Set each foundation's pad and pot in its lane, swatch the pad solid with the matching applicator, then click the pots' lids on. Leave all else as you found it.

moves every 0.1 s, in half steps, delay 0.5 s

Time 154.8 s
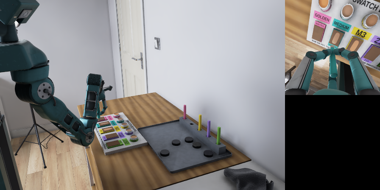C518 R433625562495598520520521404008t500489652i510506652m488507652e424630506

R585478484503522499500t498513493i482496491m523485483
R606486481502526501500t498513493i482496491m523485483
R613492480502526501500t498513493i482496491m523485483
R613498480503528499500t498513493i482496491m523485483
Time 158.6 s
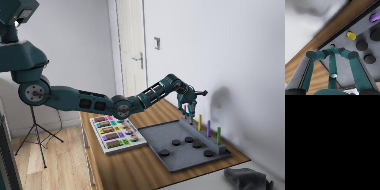C518 R557626541522596519428529436008t500488652i511506652m488507652e472592494

R512508512t499506497i491500496m510492494
R512510512t499506497i491500497m510492494
R507512508t499506497i491500497m511492494
R503518503501500498500t499507497i491500497m511492494
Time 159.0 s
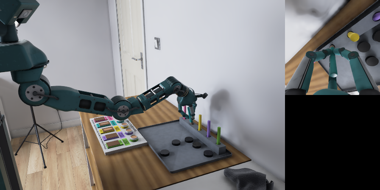C518 R557629541522596519429529436009t500488652i511506652m488507652e472593494

R502518501t499507497i490499496m511492493
R500516500t499507497i490499496m511492494
R500512500t499507497i490499496m510492495
R499508502t499507496i490499495m510492494
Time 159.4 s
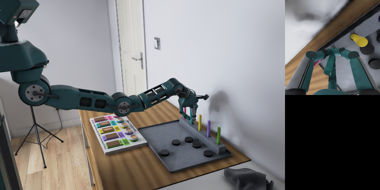C518 R559632544521596519428529436009t500488652i511506652m488507652e473589496

Rt499507496i490499496m510492494
Rt499508496i489498495m511492493
R502504501t499509496i488498495m511491493
Rt499509496i488498495m511492493
